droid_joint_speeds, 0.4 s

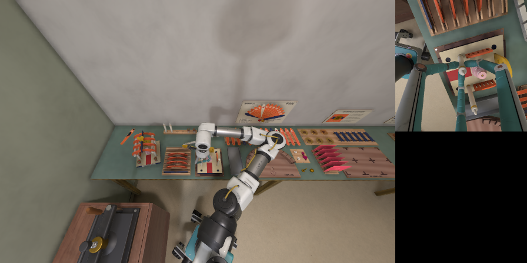R joints 76 108 -60 131 -83 92 -50, 297 -416 109, 4 -6 -100, -25 -97 5, 10, tips 0 -11 198, 12 6 198, -8 5 198. Torso joints 249. Base. Head -59 53. Camera 125 -72 964, 31 -51 -80, -86 -51 0

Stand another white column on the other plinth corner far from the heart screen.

[-0.01, 0.01, -0.02, 0.02, -0.01, -0.03, 0.00, 0.96, 0.003, 0.009, -0.005, -0.012, -0.004, -0.008, 0.009, -0.006, -0.005, 0.000, 0.000, 0.000, 0.000, 0.00, 0.00]
